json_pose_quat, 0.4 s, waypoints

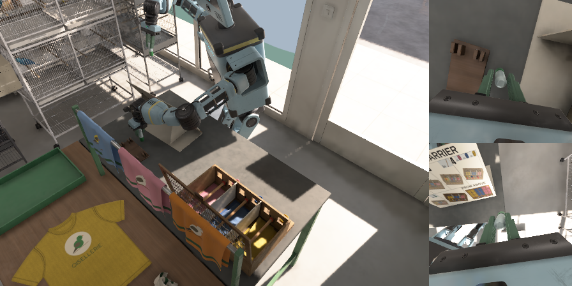R 396 -283 364, 22 16 -96, 58 -82 0, 21. L 551 95 63, 12 -18 -98, -85 -52 -1, 30. Base. Camera 514 1390 1242, -20 -67 -72, -96 29 0
{"right": {"position": [0.396, -0.283, 0.364], "rotation": [0.043, -0.945, -0.299, -0.127], "gripper": 0.021}, "left": {"position": [0.551, 0.095, 0.063], "rotation": [0.050, 0.868, -0.485, 0.096], "gripper": 0.030}, "base": [0.000, 0.000, 0.000]}

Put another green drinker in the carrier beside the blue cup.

{"right": {"gripper": 0.017}, "left": {"rotation": [0.051, 0.868, -0.485, 0.096], "gripper": 0.024}}
